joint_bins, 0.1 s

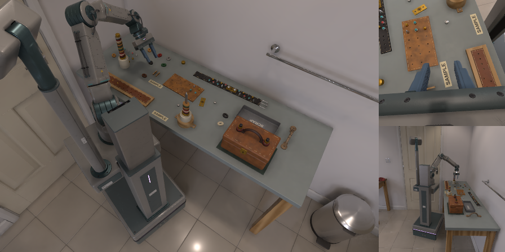R joints 17 40 -40 97 -8 71 -56, 302 -391 196, -61 -7 -79, -11 99 -1, 43. Torso joints 527. Base. Camera -650 170 1118, 42 -38 -82, -64 -77 3

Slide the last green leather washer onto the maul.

132 134 133 123 127 120 121 101 128 128 128 128
